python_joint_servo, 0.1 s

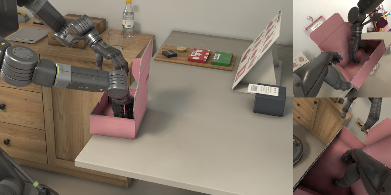R joints 71 14 -89 48 116 -59 -75, 540 -22 857, 1 1 -100, -9 100 1, 71, tips 15 3 124, 21 89 125, 4 89 125, -12 90 122, -27 91 109. L joints 27 31 -39 122 17 -72 36, 462 97 963, 26 -12 -96, -91 29 -28, 81, tips 15 1 124, 22 -96 125, 4 -94 125, -13 -94 122, -27 -92 108. Torso joints 363. Base. Camera 997 -1362 1680, -23 86 -46, 96 28 4
right.servo_j([1.235, 0.240, -1.561, 0.837, 2.020, -1.023, -1.312])
right.gripper.move(0.071)
right.move_thumb(0.015, 0.003, 0.124)
right.move_index(0.021, 0.089, 0.125)
right.move_middle(0.004, 0.089, 0.125)
right.move_ring(-0.012, 0.090, 0.122)
right.move_little(-0.027, 0.091, 0.109)
left.servo_j([0.470, 0.549, -0.683, 2.136, 0.295, -1.253, 0.621])
left.gripper.move(0.081)
left.move_thumb(0.015, 0.001, 0.124)
left.move_index(0.022, -0.096, 0.125)
left.move_middle(0.004, -0.094, 0.125)
left.move_ring(-0.013, -0.094, 0.122)
left.move_little(-0.027, -0.092, 0.108)
torso.move(0.363)
base.move(0.000, 0.000, 0.000)

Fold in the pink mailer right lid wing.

right.servo_j([1.217, 0.236, -1.567, 0.816, 2.016, -1.023, -1.324])
right.gripper.move(0.075)
right.move_thumb(0.019, -0.002, 0.124)
right.move_index(0.021, 0.090, 0.125)
right.move_middle(0.004, 0.088, 0.126)
right.move_ring(-0.012, 0.089, 0.122)
left.servo_j([0.477, 0.558, -0.680, 2.161, 0.340, -1.306, 0.618])
left.gripper.move(0.080)
left.move_index(0.021, -0.095, 0.125)
left.move_ring(-0.013, -0.095, 0.122)
left.move_little(-0.028, -0.095, 0.107)
